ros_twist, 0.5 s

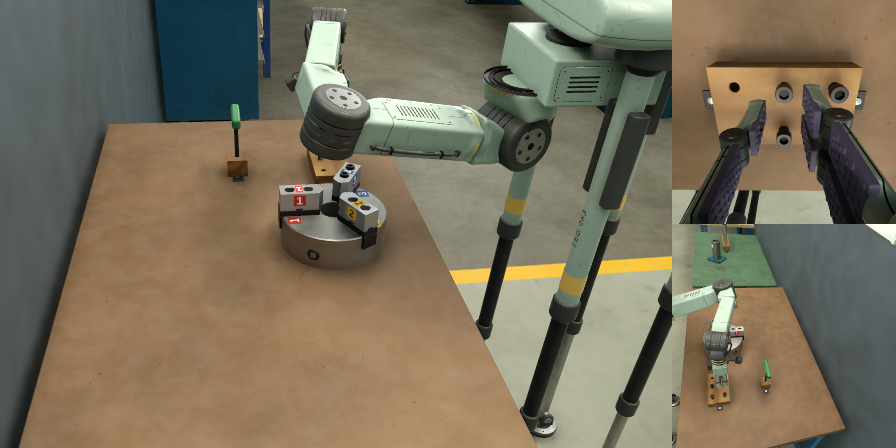R 526 -270 906, 0 1 -100, 0 -100 -1, 29. Base. Camera 745 1013 1544, -16 -82 -55, -99 16 5

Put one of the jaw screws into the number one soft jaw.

twist: {linear: {x: 0.000, y: -0.001, z: -0.015}, angular: {x: 0.00, y: 0.00, z: 0.00}}
gripper: {position: 0.029}
cmd_vel: {linear: {x: 0.000, y: 0.000}, angular: {z: 0.000}}
